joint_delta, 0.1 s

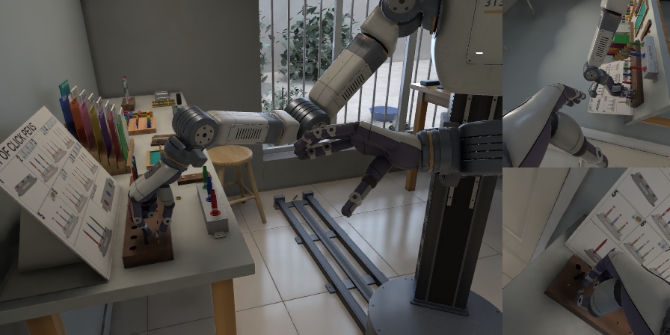R joints 24 34 19 69 8 -69 22, 557 -641 51, 0 0 -100, 66 -76 0, 5, tips 15 32 124, 16 61 125, 7 43 74, -10 41 66, -22 39 60. L joints 53 -6 -61 63 108 -32 -110, 563 -299 208, 48 -71 -52, 51 71 -49, 96, tips 15 12 123, 21 -106 124, 4 -106 125, -13 -107 122, -28 -104 102. Torso joints 717. Base. Camera 1085 -207 453, -85 -35 -39, -36 93 -4

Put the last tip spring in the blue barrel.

R500500500500500500500495t500504500i501495500m500500500r500500500l500500500 B500500500
